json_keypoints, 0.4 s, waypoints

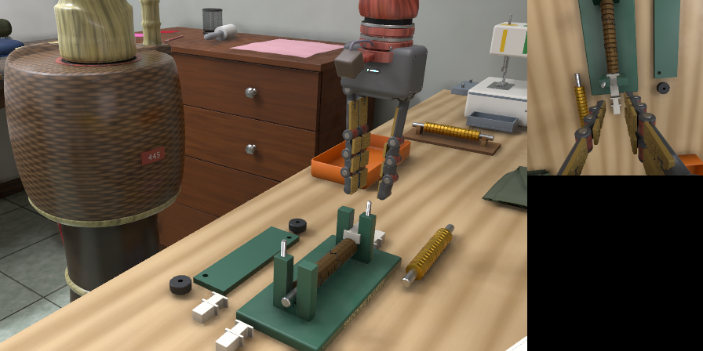R 746 -44 117, -1 -1 -100, -100 -5 1, 30. Camera 1055 -620 383, -61 70 -38, 75 66 1
{"arm": {"points": [747.7, -43.9, 237.4, 771.2, -43.3, 117.1, 721.4, -45.6, 117.7]}}

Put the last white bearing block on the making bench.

{"arm": {"points": [746.5, -44.2, 184.6, 770.6, -42.0, 64.5, 720.9, -46.5, 64.8]}}
